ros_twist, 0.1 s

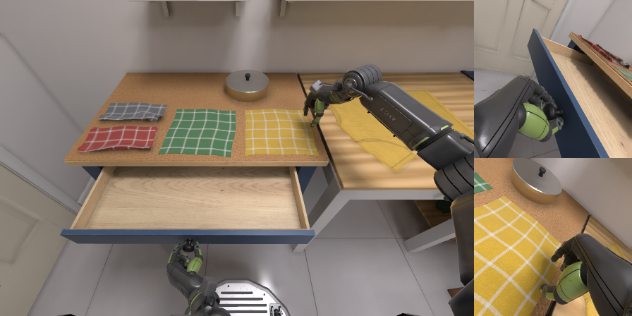R 650 -257 864, -1 9 -100, 99 16 0, 29, tips 15 17 125, 15 77 125, 7 44 74, -10 40 66, -22 39 59. L 269 133 719, 90 -3 -43, -3 -100 0, 6, tips 16 -32 123, 16 -61 123, 7 -45 63, -10 -42 56, -22 -42 51. Base. Head 0 50. Camera 100 -2 1307, 64 0 -77, 0 -100 0

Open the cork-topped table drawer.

right_twist: {linear: {x: 0.000, y: 0.000, z: 0.000}, angular: {x: 0.00, y: 0.00, z: 0.00}}
right_gripper: {position: 0.028}
right_thumb: {thumb_x: 0.000, thumb_y: 0.000, thumb_z: 0.000}
right_index: {index_x: 0.000, index_y: 0.000, index_z: 0.000}
right_middle: {middle_x: 0.000, middle_y: 0.000, middle_z: 0.000}
right_ring: {ring_x: 0.000, ring_y: 0.000, ring_z: 0.000}
right_little: {little_x: 0.000, little_y: 0.000, little_z: 0.000}
left_twist: {linear: {x: -0.038, y: -0.001, z: -0.009}, angular: {x: 0.00, y: 0.00, z: 0.00}}
left_gripper: {position: 0.000}
left_thumb: {thumb_x: 0.000, thumb_y: 0.000, thumb_z: 0.000}
left_index: {index_x: 0.000, index_y: 0.000, index_z: 0.000}
left_middle: {middle_x: 0.000, middle_y: 0.000, middle_z: 0.000}
left_ring: {ring_x: 0.000, ring_y: 0.000, ring_z: 0.000}
left_little: {little_x: 0.000, little_y: 0.000, little_z: 0.000}
cmd_vel: {linear: {x: 0.000, y: 0.000}, angular: {z: 0.00}}
head: {pan: 0.00, tilt: 0.00}
